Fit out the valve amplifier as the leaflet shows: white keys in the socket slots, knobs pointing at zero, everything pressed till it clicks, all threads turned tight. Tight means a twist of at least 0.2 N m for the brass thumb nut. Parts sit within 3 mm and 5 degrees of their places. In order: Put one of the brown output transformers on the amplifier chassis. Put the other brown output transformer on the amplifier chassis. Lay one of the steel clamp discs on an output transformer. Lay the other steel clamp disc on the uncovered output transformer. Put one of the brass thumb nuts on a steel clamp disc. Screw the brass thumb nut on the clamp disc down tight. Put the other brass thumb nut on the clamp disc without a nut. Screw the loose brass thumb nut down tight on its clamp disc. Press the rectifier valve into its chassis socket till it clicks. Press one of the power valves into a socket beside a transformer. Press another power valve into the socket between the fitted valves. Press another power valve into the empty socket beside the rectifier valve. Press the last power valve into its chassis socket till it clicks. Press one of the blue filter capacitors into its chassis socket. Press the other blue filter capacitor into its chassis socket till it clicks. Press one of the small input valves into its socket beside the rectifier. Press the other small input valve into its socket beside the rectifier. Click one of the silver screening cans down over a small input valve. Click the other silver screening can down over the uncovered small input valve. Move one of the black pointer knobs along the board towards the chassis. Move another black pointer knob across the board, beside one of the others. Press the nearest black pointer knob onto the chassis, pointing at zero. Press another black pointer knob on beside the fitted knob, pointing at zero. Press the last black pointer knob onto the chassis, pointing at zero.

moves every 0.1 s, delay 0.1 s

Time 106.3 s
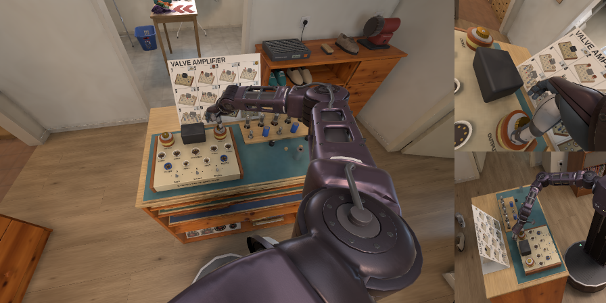C552 R487625384500600500436500577068t517496604i520577605m506577605r492534555l482533550e556562331 E465553

R493499511t501507501
R499499512t497508501
R504499511t496507501
R508499509
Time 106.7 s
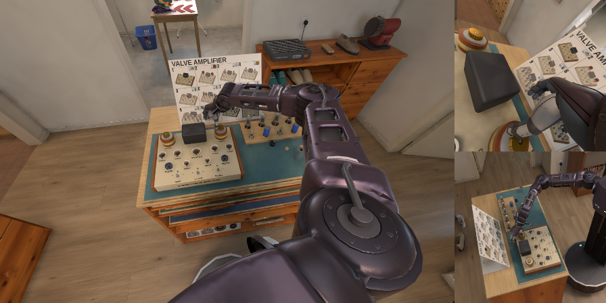C552 R486625388500600500436500577061t524503604i520577605m506577605r492534555l482533550e553563332 E465553

R512500506t490503500
R514501500t488499500
R513501495t488495500
R510501490t488490499
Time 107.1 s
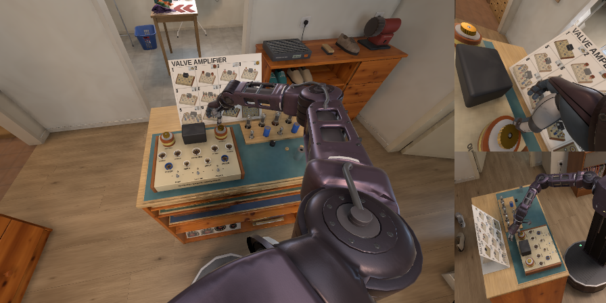C552 R490625389500600500436500577051t514513605i520577605m506577605r492534555l482533550e556562331 E465553

R506501487500500500500t493487499
R501500486t497487499
R496499487t501491499
R491499491t503494500
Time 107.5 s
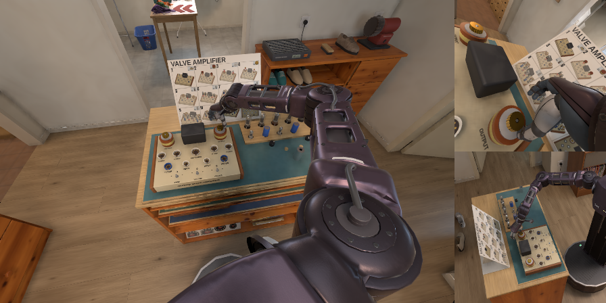C552 R491625385500600500436500577065t505499603i520577605m506577605r492534555l482533550e558562330 E465553

R489500494t505498500
R488500498t506501501
R487499502t508504501
R489498507t509507502e489498504
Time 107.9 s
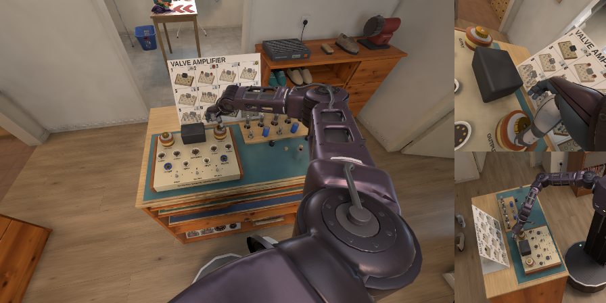C552 R487625384500600500436500577072t509492603i520577605m506577605r492534555l482533550e555563331 E465553

R491499512t506510501e490497503
R497500514t501512501
R503500513t496512501
R509500510t494509501
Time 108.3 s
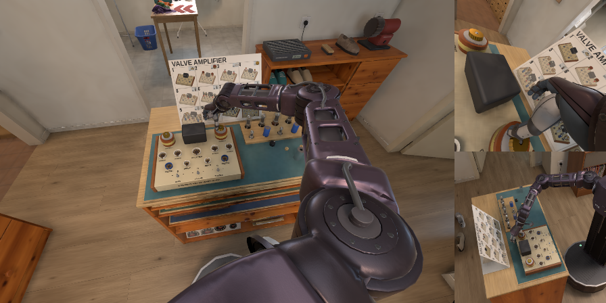C552 R486625388500600499436500577064t523501604i520577605m506577605r492534555l482533550e553562332 E465553

R513500506t490507501
R515500501t490502500
R514501495t488497499
R510501490t490492499
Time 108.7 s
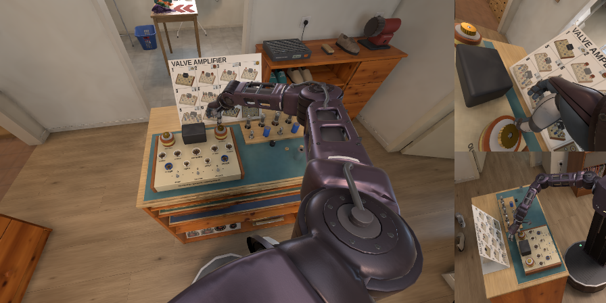C552 R490625389499600500436500577050t514514604i520577605m506577605r492534555l482533550e556562331 E465553

R506500487t493488499
R501500487t498487500
R497500487t502487500
R492499490t505490500
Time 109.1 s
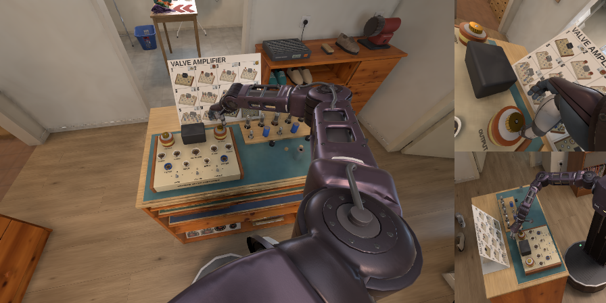C552 R491625385500600500436500577062t504503604i520577605m506577605r492534555l482533550e558562330 E465553

R488499493t508493500
R487499498t508498500
R487499502t510502501
R489499507t509506501
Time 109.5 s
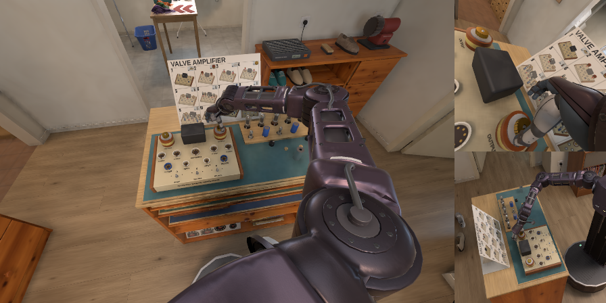C552 R487625384500600500436500577072t512492603i520577605m506577605r492534555l482533550e555562331 E465553

R492499511t505509501
R499499513t500510501
R504499513t496509501
R509499509t494507501
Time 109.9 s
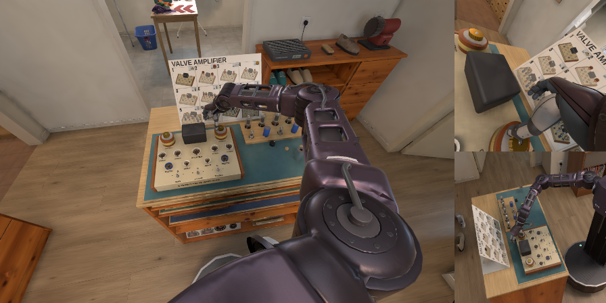C552 R486625388500600499436500577064t524500604i520577605m506577605r492534555l482533550e553563332 E465553

R512500506
R511500503t490501500
Rt488497500
Rt487493499
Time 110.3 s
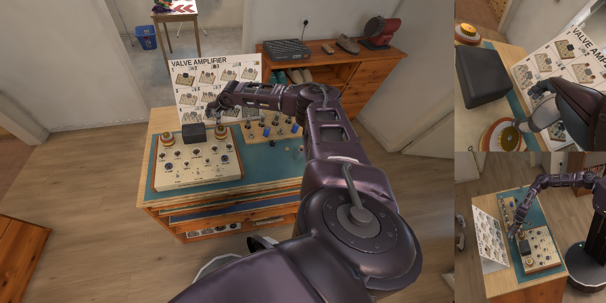C552 R488625390500600500436500577054t517511605i520577605m506577605r492534555l482533550e554563331 E465553

Rt489491499
Rt494492499
Rt498493499
R500500499t503496500
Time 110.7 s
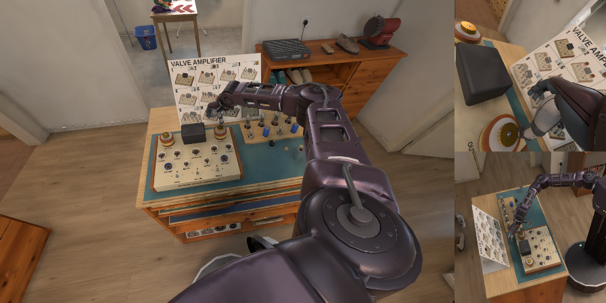C552 R489625390500600500436500577062t506502604i520577605m506577605r492534555l482533550e554563331 E465553

R504500497t505498500
R507499494t506499501
R507499491t506499501
R505499488t506497500
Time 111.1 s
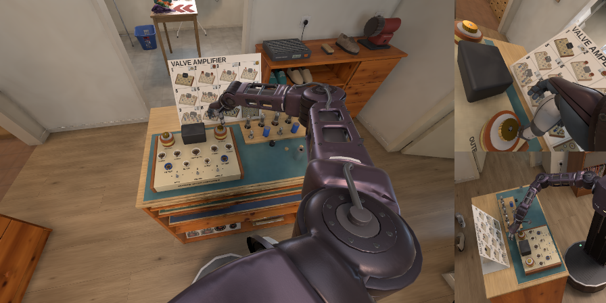C552 R491625388500600500436500577060t509504605i520577605m506577605r492534555l482533550e557562330 E465553

R500499487t506496500
R496499487t507496500
R491499489t508497500
R488499492t509500500e497498501
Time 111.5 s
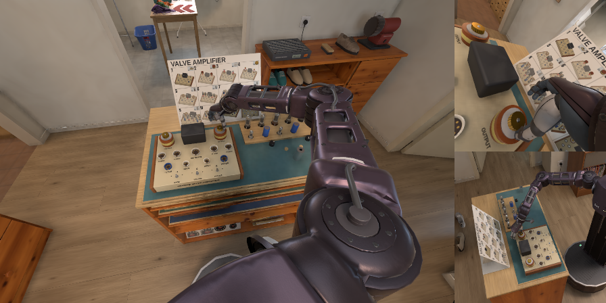C552 R490625384500600500436500577067t510498604i520577605m506577605r492534555l482533550e558562330 E465553

R490499495e496496502
Rt507505501e498497501
R497499500t503506501
Rt501506501
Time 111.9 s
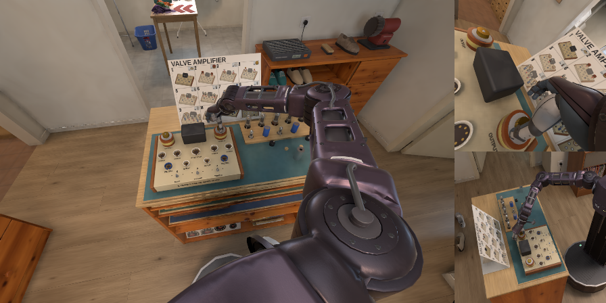C552 R488625383500600500436500577066t518499604i520577605m506577605r492534555l482533550e557561330 E465553

Rt498506500
R497499501t497506500
R493499503t496506500
R491499506t495507500
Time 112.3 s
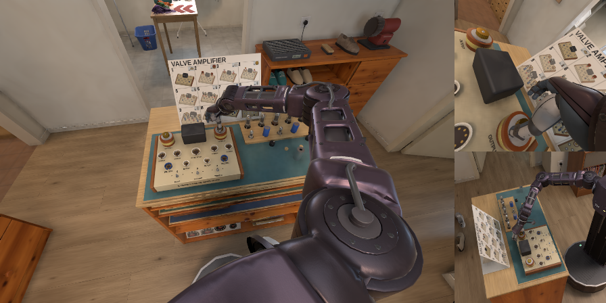C552 R487625384500600500436500577065t518499604i520577605m506577605r492534555l482533550e556562331 E465553

R492499509t494508501
R496499511t493508501
R501499512t491507500
R505500510t490506500
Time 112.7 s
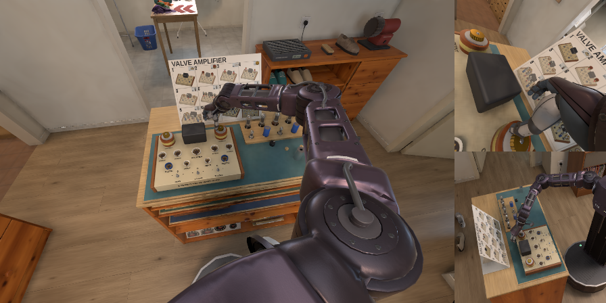C552 R485625388500600500437500577059t519505605i520577605m506577605r492534555l482533550e553562332 E465553

R505500506t488503499
Rt492498499
Rt497496500
Rt503494500
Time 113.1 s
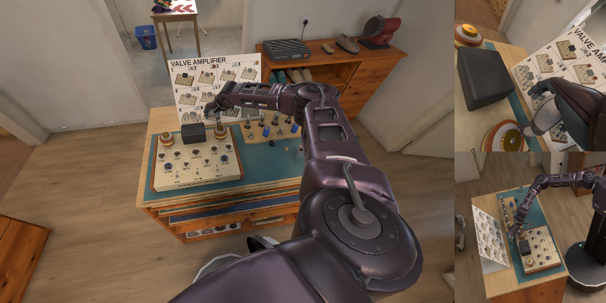C552 R486625389500600500436500577056t508508604i520577605m506577605r492534555l482533550e552562332 E465553

Rt504493500
Rt506493500
R502499498t506492500
R506499499t507492500
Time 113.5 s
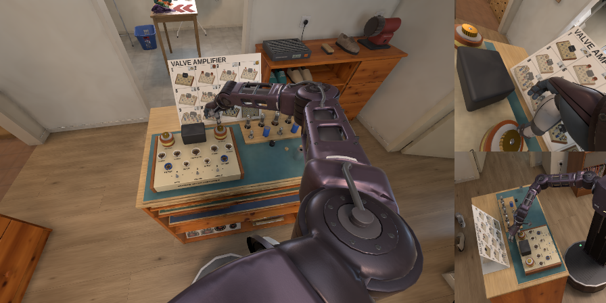C552 R487625389500600500436500577057t509507604i520577605m506577605r492534555l482533550e553562331 E465553

R509499498t507491500
R511499496t505489499
R511500492t503487499
R509500488t502484498
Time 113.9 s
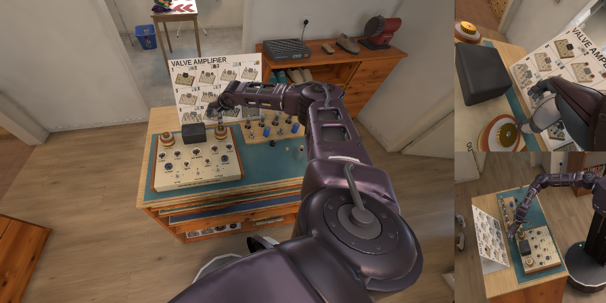C552 R490625389500600500436499577054t513510605i520577605m506577605r492534555l482533550e556562330 E465553

R505500486t503482498
Rt505484498
Rt506491499
Rt501501500
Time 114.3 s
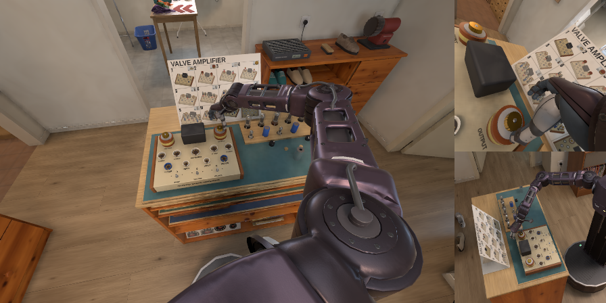C552 R491625387500600500436500577073t516492603i520577605m506577605r492534555l482533550e558562330 E465553

Rt498508501
Rt497510501
R500499499t496511501
Rt497510501
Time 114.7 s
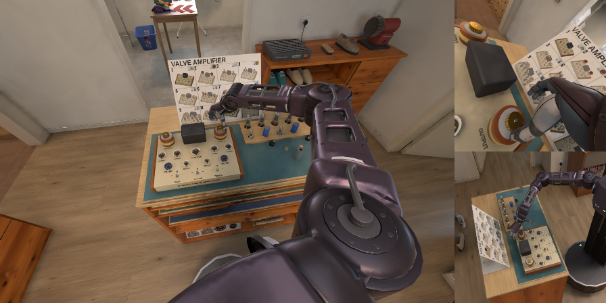C552 R492625386500600500436500577067t513497604i520577605m506577605r492534555l482533550e558562330 E465553

Rt498509501
Rt499509501
Rt500509501
hold
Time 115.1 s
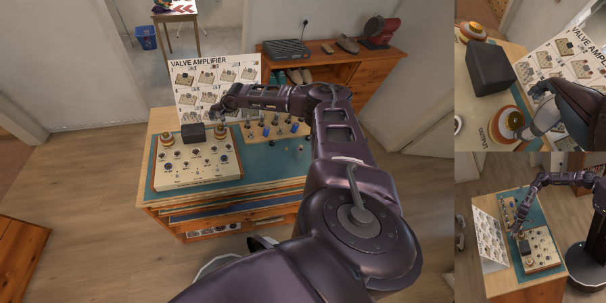C552 R492625386500600500436500577064t510500604i520577605m506577605r492534555l482533550e558562330 E465553

Rt503508500
Rt503508500
Rt504508500
Rt504507501
